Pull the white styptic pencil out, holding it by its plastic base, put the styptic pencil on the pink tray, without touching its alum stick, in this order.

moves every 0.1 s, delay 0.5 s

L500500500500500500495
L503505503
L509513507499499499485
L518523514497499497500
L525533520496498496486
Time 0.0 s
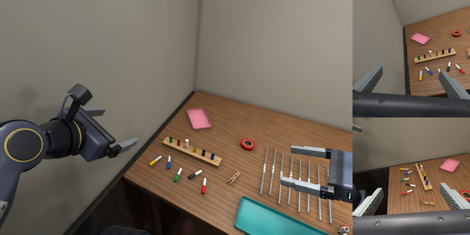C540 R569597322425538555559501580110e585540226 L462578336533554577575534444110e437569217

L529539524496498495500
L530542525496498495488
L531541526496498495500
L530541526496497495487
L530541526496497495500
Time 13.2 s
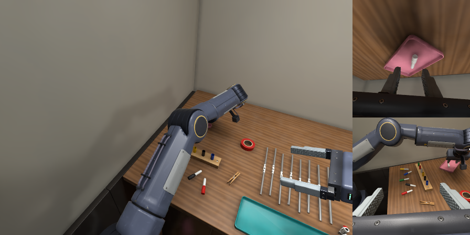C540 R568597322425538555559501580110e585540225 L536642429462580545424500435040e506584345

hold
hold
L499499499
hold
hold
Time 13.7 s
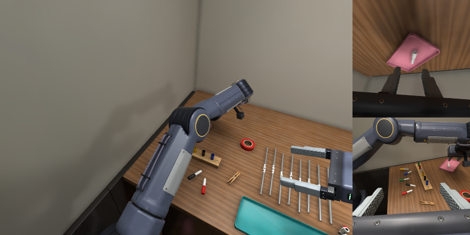C540 R568597322425538555559501580110e585540225 L537639428462581545424500435040e507583344

hold
hold
hold
hold
hold
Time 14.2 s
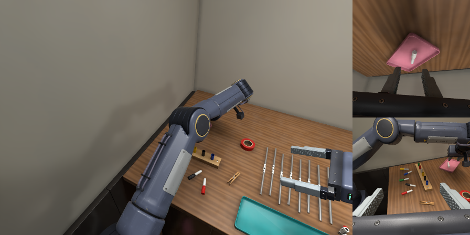C540 R568597322425538555559501580110e585540225 L537639428461581545424500435040e507583344

done
